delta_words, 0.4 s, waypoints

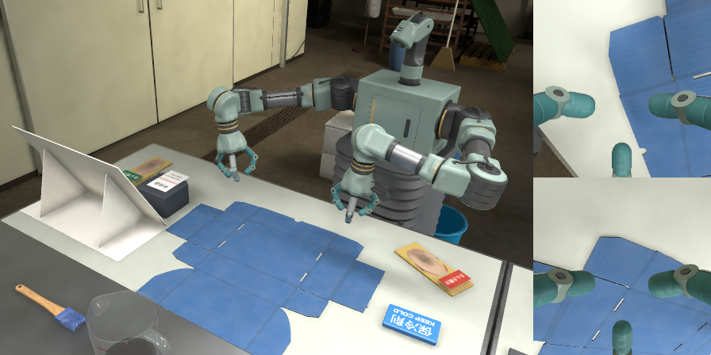R -60 703 1240, 20 97 -14, 84 -24 -48, 48, tips 0 -33 135, 27 16 133, -27 16 133. L 261 716 1069, -7 100 4, -30 2 -95, 49, tips 0 32 135, 28 -16 134, -28 -17 134. Base. Camera 803, 2 49 87, 100 -4 0

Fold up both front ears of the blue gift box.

R left 6 down 29 near 18 tipaway 4 tipleft 5 close 11t500505499i493495497m507495497 L right 13 down 2 near 20 tipaway 4 ccw 33 close 7t500499499i497502498m503502498
